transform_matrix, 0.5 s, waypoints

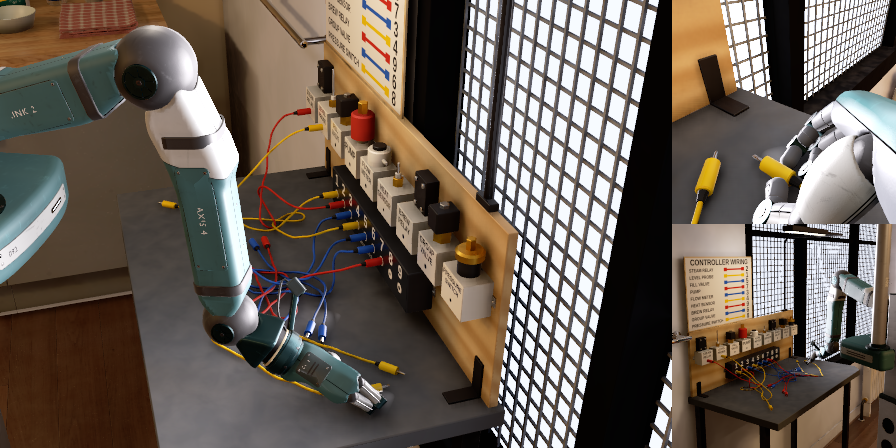R 639 8 -3, 50 48 -72, 71 -70 3, 5, tips 19 33 106, 18 61 108, 7 44 74. Base. Camera 722 -908 808, -12 86 -50, 99 14 0
matrix: 0.491 0.712 0.502 0.639 0.529 -0.702 0.477 0.008 0.692 0.032 -0.721 -0.003; gripper: 0.005; thumb: 0.019 0.033 0.106; index: 0.018 0.061 0.108; middle: 0.007 0.044 0.074
base: 0.000 0.000 0.000

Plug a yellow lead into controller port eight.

matrix: 0.490 0.711 0.504 0.639 0.530 -0.702 0.475 0.007 0.692 0.034 -0.721 -0.005; gripper: 0.000; thumb: 0.020 0.049 0.097; index: 0.021 0.043 0.098; middle: 0.007 0.044 0.071
